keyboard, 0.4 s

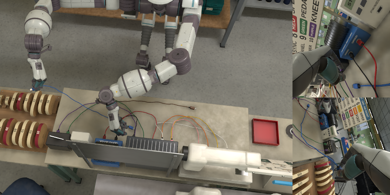R -601 1505 764, -45 82 -35, 50 -10 -86, 2, tips 21 43 154, 24 75 155, 9 54 83. L -102 1674 569, 57 81 -13, 8 10 99, 7, tips 21 -38 153, 24 -78 155, 9 -54 92. Base. Camera 1757, 1 91 42, 100 -1 0

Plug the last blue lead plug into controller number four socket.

R> x2 middle 0 0 1 L> d14 f17 w32 e13
